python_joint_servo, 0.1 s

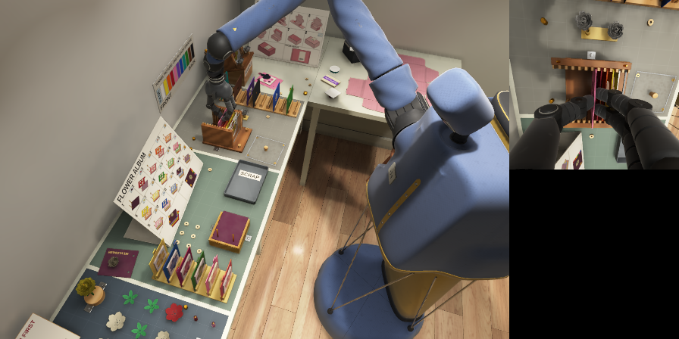R joints -38 135 25 103 -62 31 -27, 721 -488 133, -6 2 -100, -94 33 6, 0, tips 0 -10 176, 15 9 178, -15 9 178. Torso joints 547. Base. Camera 626 655 1204, -2 -62 -78, -100 3 1
arm.servo_j([-0.659, 2.360, 0.428, 1.794, -1.078, 0.543, -0.464])
arm.gripper.move(0.000)
arm.move_thumb(0.000, -0.010, 0.176)
arm.move_index(0.015, 0.009, 0.178)
arm.move_middle(-0.015, 0.009, 0.178)
torso.move(0.547)
base.move(0.000, 0.000, 0.000)

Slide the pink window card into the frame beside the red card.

arm.move_thumb(0.000, -0.012, 0.176)
arm.move_index(0.015, 0.011, 0.178)
arm.move_middle(-0.015, 0.011, 0.178)
